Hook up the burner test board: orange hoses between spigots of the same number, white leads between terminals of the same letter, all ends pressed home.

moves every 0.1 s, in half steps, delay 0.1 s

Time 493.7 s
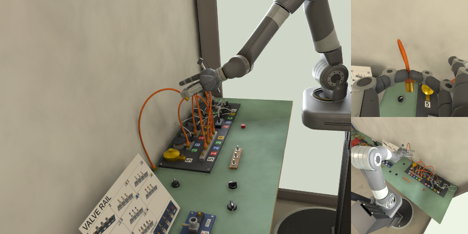C527 R489650599409540509518519597001t500485658i530595677m500509662r470595676e625558607

R508452497498496504500
R506460498498496504500
R506470498498496504500
R504478499
R502488499
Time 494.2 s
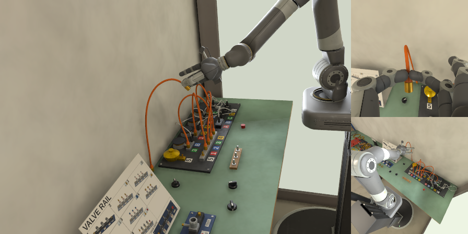C527 R491640599407538506514521597000t500485658i530595677m500509662r470595676e634556607

hold
hold
hold
hold
hold
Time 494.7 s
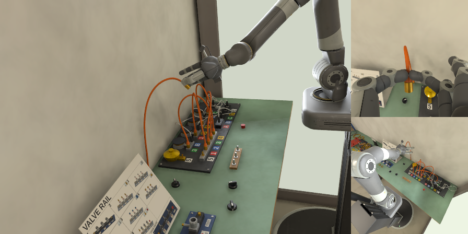C527 R491640599407537506514521597000t500485658i530595677m500509662r470595676e634556607

hold
hold
B498500500
B489500500
B474500500
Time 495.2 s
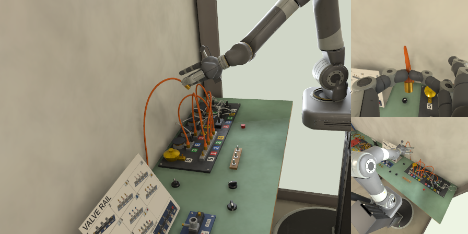C527 R492640598408538506514521597000t500485658i530595677m500509662r470595676e636556606

B460500500
B454500500
B456500500
B466500500
B482500500
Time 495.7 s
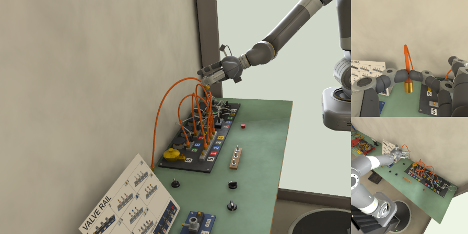C527 R514640591407537506514521597000t500485658i530595677m500509662r470595676e657556599

hold
hold
hold
hold
hold
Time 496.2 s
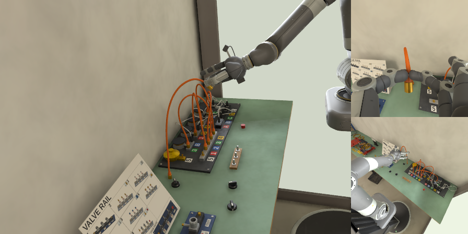C527 R514640591407537506514521597000t500485659i530595677m500509662r470595676e658556599

hold
hold
hold
hold
hold
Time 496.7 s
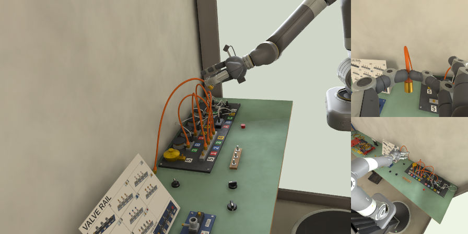C527 R514640591407537506514521597000t500485659i530595677m500509661r470595676e658556599

hold
hold
hold
hold
hold
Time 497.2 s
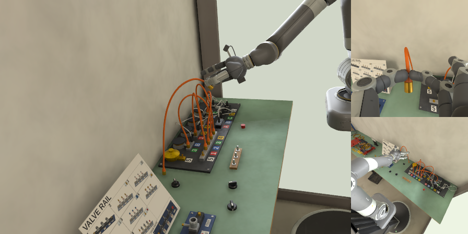C527 R514640591407538506514521597000t500485659i530595677m500509662r470595676e658556599

hold
hold
hold
hold
Rt500527479m500459462
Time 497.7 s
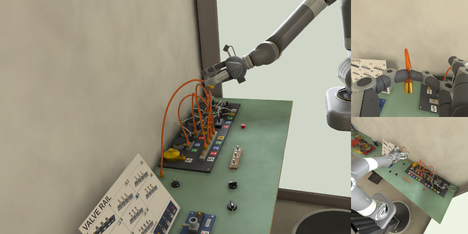C527 R514640591407537506514521597000t500485659i530595677m500509662r470595676e658556599

hold
hold
hold
hold
hold
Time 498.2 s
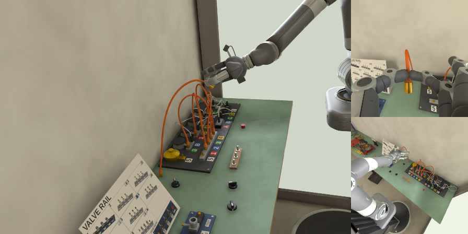C527 R514640591407537506514521597000t500485659i530595677m500509662r470595676e658556599

hold
hold
hold
R491492501499498498500
R482484502498496494500
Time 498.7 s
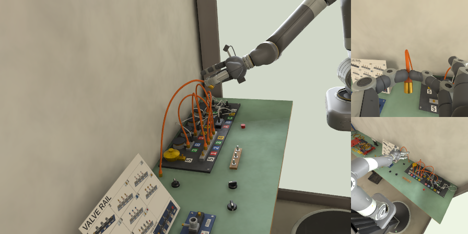C527 R514639591408538505514521597000t500485659i530595677m500509662r470595676e658556599

R476478507497494492500
R473472511498492489500
R472464516498490487500
R473456521499488484500
R476450528502488482500
